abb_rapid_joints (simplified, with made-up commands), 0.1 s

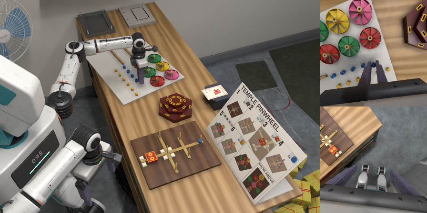R joints 121 7 -88 86 -59 98 -98, 372 32 236, 0 0 -100, 0 -100 0, 128. L joints 78 119 -82 77 96 -89 6, 134 734 52, 0 0 -100, 74 -67 1, 17. Torso joints 259. Base. Camera 782 -336 1160, -31 62 -73, 90 44 0
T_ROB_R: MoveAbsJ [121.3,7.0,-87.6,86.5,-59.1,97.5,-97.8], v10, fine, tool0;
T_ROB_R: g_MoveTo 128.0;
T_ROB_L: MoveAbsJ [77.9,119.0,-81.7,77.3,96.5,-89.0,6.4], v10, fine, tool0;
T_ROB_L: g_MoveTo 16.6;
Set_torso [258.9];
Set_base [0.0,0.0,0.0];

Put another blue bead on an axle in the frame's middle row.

T_ROB_R: MoveAbsJ [121.3,7.0,-87.5,86.3,-59.1,97.6,-97.8], v20, fine, tool0;
T_ROB_L: MoveAbsJ [75.2,118.1,-72.0,77.8,96.0,-96.4,9.0], v400, fine, tool0;
T_ROB_L: g_MoveTo 0.0;
Set_torso [258.0];
